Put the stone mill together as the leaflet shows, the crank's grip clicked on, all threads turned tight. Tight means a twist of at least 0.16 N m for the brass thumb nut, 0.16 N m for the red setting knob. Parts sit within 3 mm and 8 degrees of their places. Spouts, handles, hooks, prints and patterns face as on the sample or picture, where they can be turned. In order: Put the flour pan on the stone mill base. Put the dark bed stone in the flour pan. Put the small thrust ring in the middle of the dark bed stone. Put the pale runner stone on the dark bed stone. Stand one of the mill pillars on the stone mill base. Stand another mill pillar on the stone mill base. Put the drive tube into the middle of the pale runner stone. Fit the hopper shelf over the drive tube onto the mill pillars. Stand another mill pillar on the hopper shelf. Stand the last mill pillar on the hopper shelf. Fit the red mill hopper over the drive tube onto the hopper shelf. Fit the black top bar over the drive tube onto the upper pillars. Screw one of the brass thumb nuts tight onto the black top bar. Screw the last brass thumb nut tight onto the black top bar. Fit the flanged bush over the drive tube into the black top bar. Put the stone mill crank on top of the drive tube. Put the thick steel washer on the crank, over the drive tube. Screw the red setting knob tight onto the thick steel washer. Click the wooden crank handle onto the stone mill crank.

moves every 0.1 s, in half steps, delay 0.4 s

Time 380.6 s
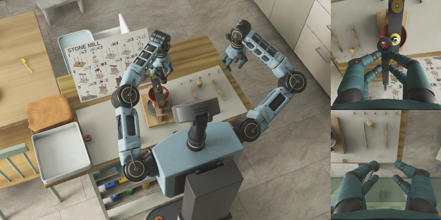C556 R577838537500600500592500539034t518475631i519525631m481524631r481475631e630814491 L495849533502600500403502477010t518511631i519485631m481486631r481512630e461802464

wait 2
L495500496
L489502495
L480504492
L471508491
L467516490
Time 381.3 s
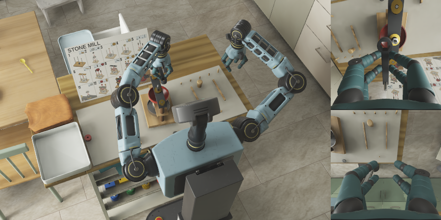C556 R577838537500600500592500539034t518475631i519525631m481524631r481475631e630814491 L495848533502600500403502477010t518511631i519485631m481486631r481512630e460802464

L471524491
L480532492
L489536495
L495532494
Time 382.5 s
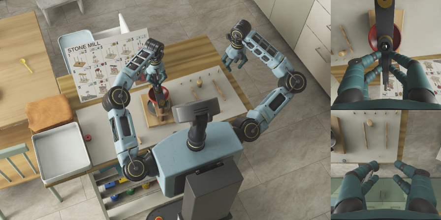C556 R577838537500600500592500539034t518475631i519525631m481524631r481475631e630814491 L488859531502600500403502477010t518511631i519485631m481486630r481512630e451805463

hold
hold
hold
Lt500489495i500519491m500518491r500483492
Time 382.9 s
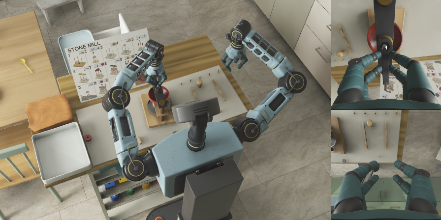C556 R577838537500600500592500539034t518475631i519525631m481524631r481475631e630814491 L488861531502600500403502477010t518512631i519485631m481486630r481512630e451805463

Lt500496499i500507498m500506498r500494498
Lt500501500i500499500m500499500r500501500
Lt500503500i500497500m500497500r500503500
Lt500505500i500495500m500495500r500505500
Lt500511500i500491500m500491500r500510500
Lt500509500i500494500m500493500r500508500
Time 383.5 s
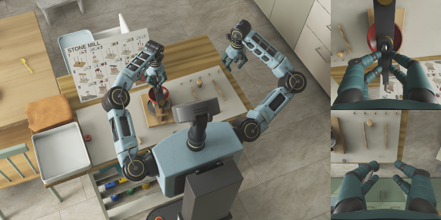C556 R577838537500600500592500539034t518475631i519525631m481524631r481475631e630814491 L488862531502600500403502477012t518513631i519484631m481485631r481514631e451806463

Lt500505500i500497500m500496500r500505500
hold
hold
hold
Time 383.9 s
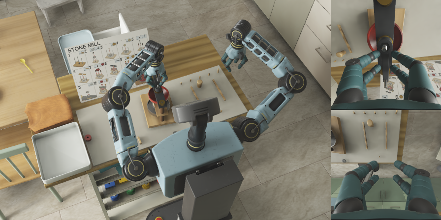C556 R577838537500600500592500539034t518475631i519525631m481524631r481475631e630814491 L488862531502600500403502477029t518522631i519477631m481478631r481522631e451806463

hold
Rt500498500i500502501m500502501r500498501
Rt500488502i500512503m500512503r500488503
Rt500473503i500526503m500527503r500473503
Rt500467500i500535500m500536500r500464500
Rt500470497i500531497m500532497r500469497
Ri500520497m500520497
hold
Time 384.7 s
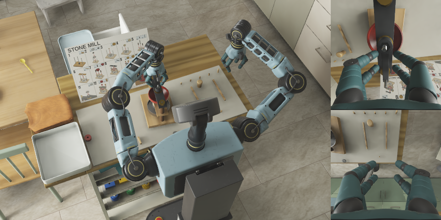C556 R577838537500600500592500539055t518463634i519535634m481534634r481465634e630814491 L488862531502600500403502477030t518523631i519477631m481477631r481523631e451806463

Rr500496499
hold
R495502494t501513500i500488500m500488500r500512500 L499496496
R489506488 L499490496
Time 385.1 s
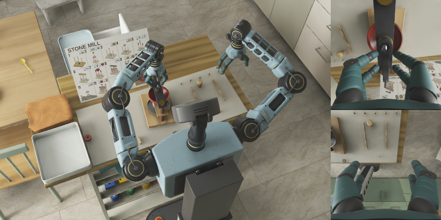C556 R577838537500600500592500539112t518434631i519565631m481565631r481436631e630814491 L488862531502600500403502477030t518523631i519477631m481477631r481523631e451806463

R477518479500502500500t500512500r500511500 L499478496500504500500
R462532466500504500500t500511499i500490499m500490499r500510499 L499462498500510500500
R449548453500506500500t500512496i500490500m500490500r500511499 L493448494500522500500t500507500i500493500m500493500r500507500
R438558444500508500500t500512491i500489497m500489497r500511495e497502503 L487440488500538500500
R429564437499508502500t500518483i500489490m500489490r500513488e494500507 L474444475500554500500
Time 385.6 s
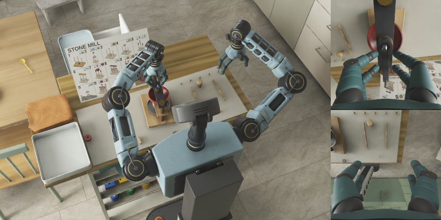C556 R576839536500600500592500539095t519445631i519556632m481556632r481444632e630814491 L488861531502600500403502477030t518523631i519477631m481477631r481523631e451805463

R424568433499508502500t500515484i500486485m500486485r500517482e488496511 L457456462500566500500
R424568433499510502500t500511488i500485484m500485484r500514485 L442468451500572500500
R424568433499510502500t500503496i500488487m500488487r500510489 L431480444500576500500
R424570433499510502500t500502497i500494493m500494493r500504495 L429484439500576500500
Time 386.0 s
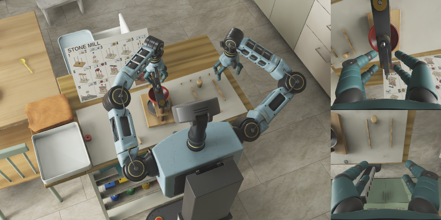C556 R567847529501600500594499535069t519460625i519545630m481545630r481456629e630815492 L487852530502600499400502492041t518529631i519472631m481472631r481528631e451802462

R426570434499508502500t500501499i500497496m500497496r500502497 L427488436499576502500
R426570434499508502500t501500500i500500499m500500499r500499500 L425488436499576502500e430498448
R426570434499508502500t500504498i500493497m500493497r500507497 L425490438500576500500e433502444
R426570434499508502500t500500499i500499499m500499499r500501499 L425488438500576500500
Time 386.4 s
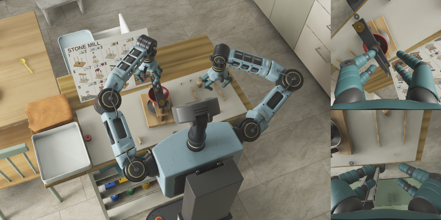C556 R554859518500600500595499530039t518473611i519529614m481529614r481472613e626814495 L478847523501600499406502534044t518530631i519470631m481470631r481530631e439800455

R426570434499508502500t499504498i500494497m500494497r500506497e420486543 L425490436500576500500
R426568434499508502500t500498501i500502500m500502500r500498500 L425488436499576502500
R426570434499510502500 L425490436499576502500
R426570434499510502500 L427488436499576502500
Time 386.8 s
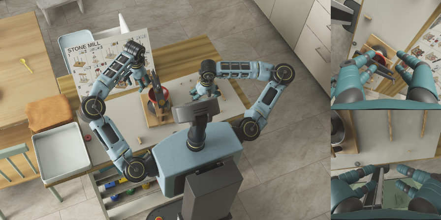C556 R542872507500600500597499525033t519476610i519525611m481525611r481475610e616812502 L465845512500600499431501572044t518530631i519470631m481470631r481530631e426800445

R426570434499510502500i500501500 L427490438500576500500
R429566437499508502500 L427488438498576499500
R436562443499508502500 L427488438498576501500
R447550453 L429488437499578502500
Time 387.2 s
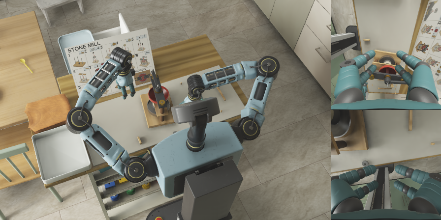C556 R531882497501600500598499521033t519475610i519525610m481525610r481476610e604811508 L454844503500600500465500594044t518530631i519470631m481470631r481530631e418802437

R462536466 L429488437499578502500
R479520479501502502500 L429488437500576500500
R491510489 L429488439500576500500
Re492494498 L431488439500576500500
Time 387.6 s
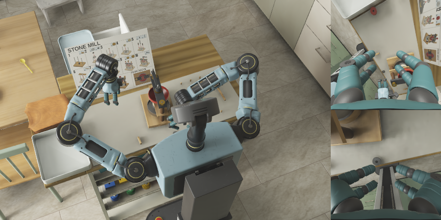C556 R517895486501600500599499515035t519474610i519526610m481526610r481475610e582814513 L439842491500600500515500599044t518530631i519470631m481470631r481530631e409808422

L431488439499576502500e488520442
L434488440499574502500
L439490446499568502500
L451492456498556501500
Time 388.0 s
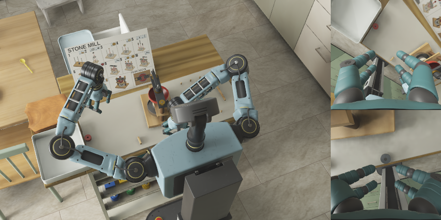C556 R513899482500600500599500514035t519474610i519526610m481526610r481475610e577815513 L426840481500600501557499582044t518530631i519470631m481470631r481530631e405813411

L466494469498540501500e499504475
L480496482500524500500
hold
hold
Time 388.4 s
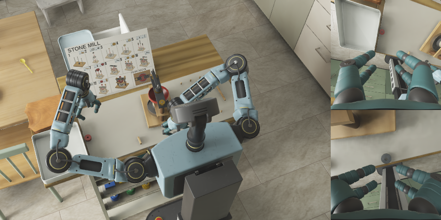C556 R513899482500600500599500514035t519474610i519526610m481526610r481475610e577814513 L415838471500600501586500551044t518530631i519470631m481470631r481530631e404817402

hold
hold
hold
hold
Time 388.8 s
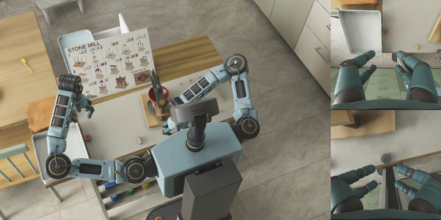C556 R513899482500600500599500514035t519474610i519526610m481526610r481475610e577814513 L411838468500600501593499538044t518530631i519470631m481470631r481530631e404817399

hold
R506500500 L506496500
R506500502 L508496500499500502500
R506500502
L506498500
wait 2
R502504499
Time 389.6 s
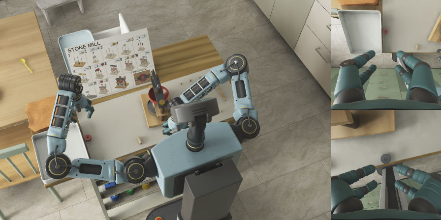C556 R513899482500600500599500514035t519474610i519526610m481526610r481475610e577814513 L411837468500600500593500538044t518530631i519470631m481470631r481530631e404817400

R502512499
R502524499500502500500
R501536498
R501544498
R501546496
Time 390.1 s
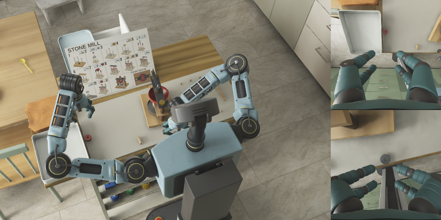C556 R513899483500600500599500514035t519474610i519526610m481526610r481475610e577815513 L411837468500600500593500538044t518530631i519470631m481470631r481530631e404817400

R502538499
R503528497
R502518499500500500500
R502510499
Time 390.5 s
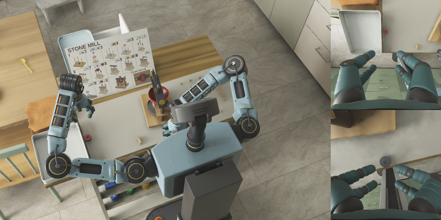C556 R513906482500600500599500513035t519474610i519526610m481526610r481475610e574819514 L411837468500600500593500538044t518530631i519470631m481470631r481530631e404817400

hold
R502502499
Rt500504499i500496499m500496499r500504499
R502500499
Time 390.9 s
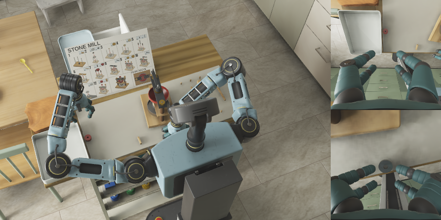C556 R513910482500600500599500513035t519474610i519526610m481526610r481475610e573821514 L412837468500600500593500538044t518530631i519470631m481470631r481530631e404817400

hold
Rt500506499i500494499m500494499r500505499
Ri500495500r500505500
Rt500505500i500495500m500495500r500505500
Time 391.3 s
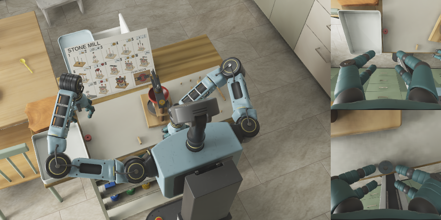C556 R513911482500600500599500513030t519477610i519523610m481524610r481477609e573821514 L411837468500600500593500538044t518530631i519470631m481470631r481530631e404817400

Rt500505500i500495500m500495500r500505500
Rt500505500i500495500m500495500r500505500
Rt500505500i500495500m500495500r500505500
Rt499500500i500499500m500495500r500505500
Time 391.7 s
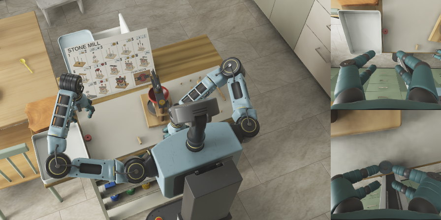C556 R513911482500600500599500513019t519482609i519518609m481518609r481482609e573821514 L411837468500600500593500538044t518530631i519470631m481470631r481530631e404817400

Rt500500499i500500499m500495500r500505500
Rm500495500r500505500
Rm500495500r500505501
Rm500495500r500505500
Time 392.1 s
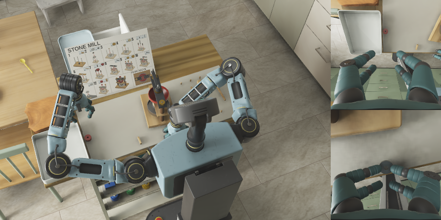C556 R513911482500600500599500513015t519485610i519516610m481514609r481487609e573821514 L411837468500600500593500538044t518530631i519470631m481470631r481530631e404817400

Rm500499500r500501500
Rt500502499i500497499m500498498r500501498
Rt500504498i500494497m500496496r500503496
Rt500504497i500493496m500495495r500505495
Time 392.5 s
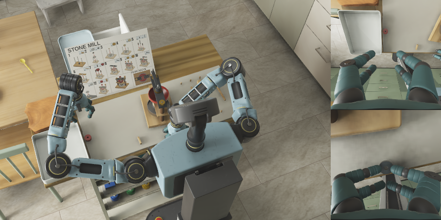C556 R513911482500600500599500513015t519485609i519516609m481507609r481493609e573821514 L411837468500600500593500538044t518530631i519470631m481470631r481530631e404817400

hold
R502498499t500505497m500496497
R502492499
R502484499i500492496r500504498
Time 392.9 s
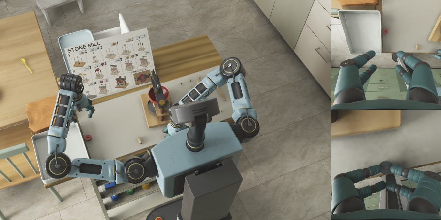C556 R513911482500600500599500513015t519485609i519516609m481506608r481494608e573821514 L411837468500600500593500538044t518530631i519470631m481470631r481530631e404817400

R502472499
R502462499
R502454499
R502460501
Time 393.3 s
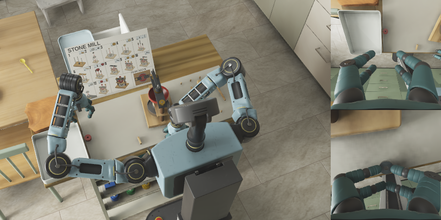C556 R513910482500600500599500513015t519485609i519516609m481506607r481494607e574820514 L411837468500600500593500538044t518530631i519470631m481470631r481530631e404817400

R502468499
hold
R502492499
hold
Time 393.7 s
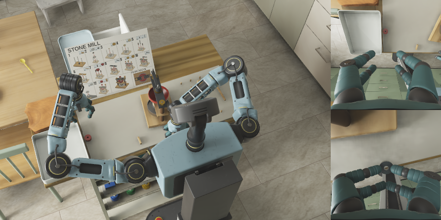C556 R513903482500600500599500513015t519485609i519516610m481506607r481494607e576817514 L411837468500600500593500538044t518530631i519470631m481470631r481530631e404817400

hold
R500488500
R499472504
R496442507
R494416513
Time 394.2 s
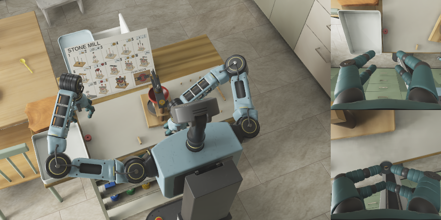C556 R513901482500600500599500513015t519485609i519516610m481506607r481494607e576816514 L411837468500600500593500538044t518530631i519470631m481470631r481530631e404817400

R490390518499502498500
R487374521e518448482
R487366523t500504498i500492494
R484366526501500498500
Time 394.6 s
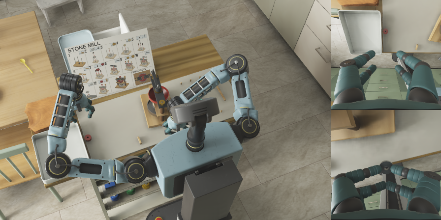C556 R513895483500600500599500513015t519485609i519516610m481506607r481494607e578813513 L411837468500600500593500538044t518530631i519470631m481470631r481530631e404817400

R476380539
R462400555
R450426577499500498500
R438448594
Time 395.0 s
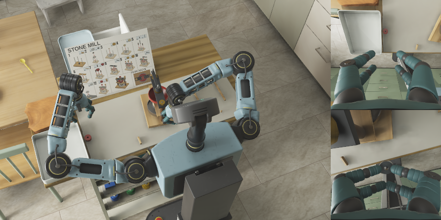C556 R510874487501600500599499512015t519485609i519516610m481506607r481494607e582804510 L411837468500600500593500538044t518530631i519470631m481470631r481530631e404817400

R435466597501500498500
R441476591502500499500
R456484570
R471490548
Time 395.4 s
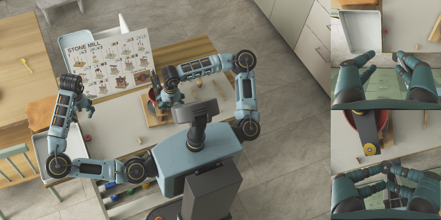C556 R503857497502600499599498512015t519485609i519516609m481506607r481494607e576802508 L412837468499600500593500538044t518530631i519470631m481470631r481530631e404817400

R486494525
hold
hold
hold
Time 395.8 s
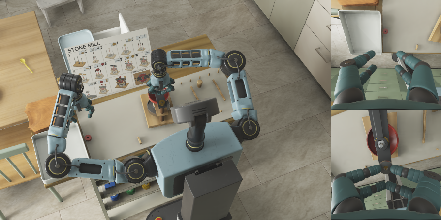C556 R493853512504600499599496512015t519485609i519516609m481506607r481494607e567803508 L411838468500600500593500538044t518530631i519470631m481470631r481530631e404817400

hold
hold
hold
R503502503
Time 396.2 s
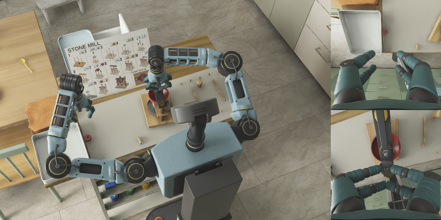C556 R492853514503600500599497512015t519485609i519516609m481506607r481494607e566803508 L412837468500600500593500538044t518530631i519470631m481470631r481530631e404817400

R504506507
R502514513
R503520518
R503524518e496504501
R502524513e498506501
R502522507
R504520501
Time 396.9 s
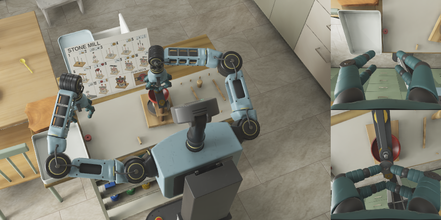C556 R492854516503600500599497512015t519485609i519516609m481506607r481494607e566804508 L411837468500600500593500538044t518530631i519470631m481470631r481530631e404817400

R504518499
R503518497
R502518499
R502516499
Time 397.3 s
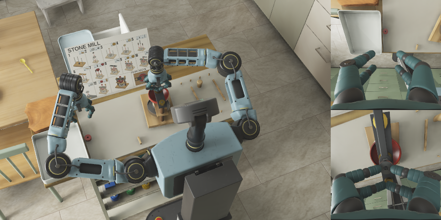C556 R492859518504600500599496512015t519485609i519516609m481506607r481494607e566805509 L411837468500600500593500538044t518530631i519470631m481470631r481530631e404817400

R502512499
hold
hold
R502502499
